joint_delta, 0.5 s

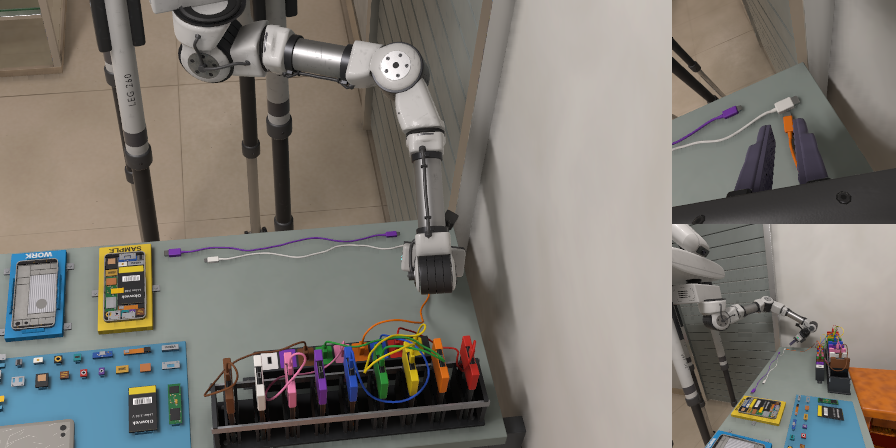R joints -58 100 123 80 -100 -109 10, 613 316 64, -70 31 -64, 41 91 -1, 19. Torso joints 654. Base. Camera 1721 -283 1624, -60 22 -77, 31 95 3

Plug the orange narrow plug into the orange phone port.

R517473517477525500517500 B500500500
